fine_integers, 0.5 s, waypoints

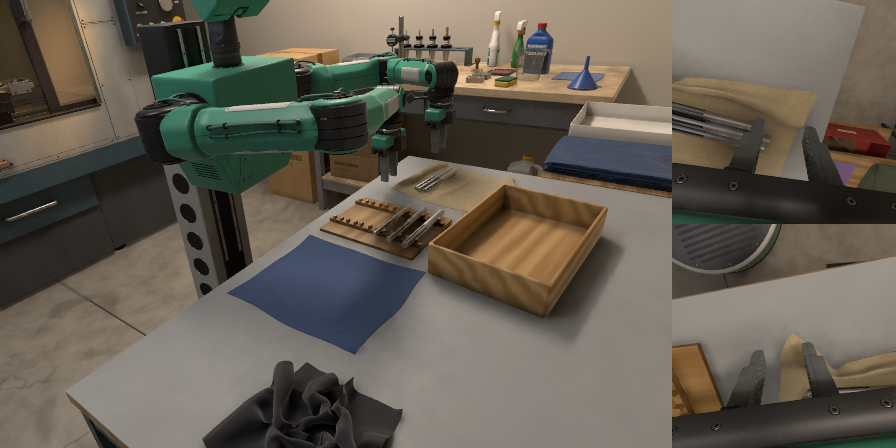R 412 187 41, 0 -1 -100, 11 99 -1, 38. L 494 377 71, 1 0 -100, 11 99 0, 39. Base. Camera 858 -877 514, -45 76 -48, 87 48 -6
41187,18735,4140,1777,31309,-205,3794,49392,37743,7072,1739,31274,-14,3926,0,0,0

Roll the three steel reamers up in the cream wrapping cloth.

42834,19909,2339,1765,31312,-182,3794,47149,39120,2792,1741,31267,-3,3926,-11,22,0
